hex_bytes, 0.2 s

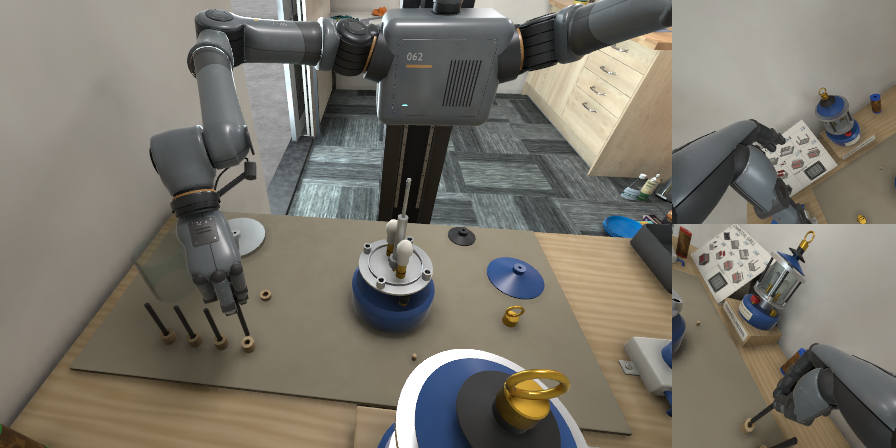R -158 411 302, 5 99 -12, 38 -13 -92, 0, tips 17 40 123, 24 49 124, 6 57 124, -13 41 58. L 322 62 316, 0 100 1, 8 -1 100, 96, tips 17 13 122, 29 -106 123, 6 -107 125, -18 -107 121. Base. Camera 562, -1 66 75, 100 2 0

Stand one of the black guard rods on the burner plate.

96A8146BC7F78256E4FFF8008008008008008008008008007FE8107F2800800800800800800000800800800800800800800800800800800800800800800
